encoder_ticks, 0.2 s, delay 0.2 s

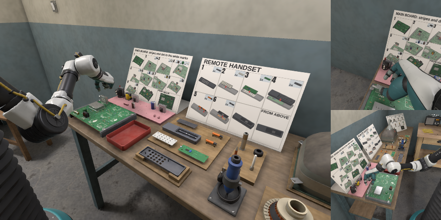R joints 9 28 108 18 -66 58, 532 -355 114, 31 36 -88, 78 -63 2, 10, tips 15 29 124, 15 65 126, 7 43 72, -10 41 62, -22 39 56. Torso joints 299. Base. Camera -355 -707 465, 88 2 -48, 2 -100 0
2155,2369,3279,2248,1292,2704,10,15,29,124,15,65,126,7,43,72,-10,41,62,-22,39,56,299,0,0,2048

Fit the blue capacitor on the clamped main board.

2157,2372,3281,2252,1286,2704,11,15,29,124,15,64,126,7,43,74,-10,41,66,-21,39,60,303,0,0,2048
